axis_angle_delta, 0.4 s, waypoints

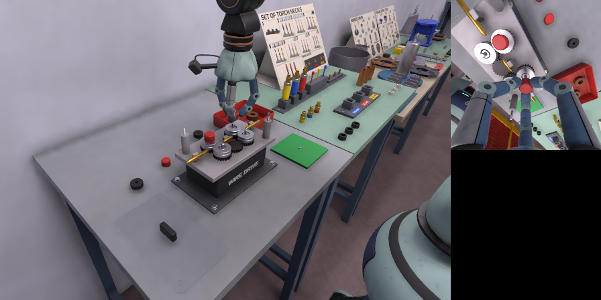R 447 39 153, 1 0 -100, 49 -87 0, 18, tips 0 -17 146, 14 8 145, -16 9 145. Base. Camera 68 484 467, 54 -60 -59, -73 -68 3

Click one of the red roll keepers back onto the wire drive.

position: 0.0 0.0 -0.5; rotation: 0.25 0.66 0.71 0.7; gripper: 0.3; thumb: 0.0 1.2 -0.6; index: -1.5 -0.9 -0.8; middle: 1.5 -0.9 -0.8
base: 0.0 0.0 0.0
